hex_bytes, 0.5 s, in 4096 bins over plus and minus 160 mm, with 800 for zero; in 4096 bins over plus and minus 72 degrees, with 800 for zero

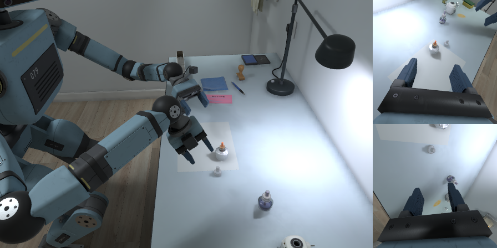R 15 572 612, 48 88 1, 84 -46 29, 54. L 14 596 882, 50 47 -72, -83 2 -56, 73. Camera 739, -2 61 79, 100 4 0

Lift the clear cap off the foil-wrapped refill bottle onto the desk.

70D72E6796E27AB7F96BA8317B55EB7857098323A3
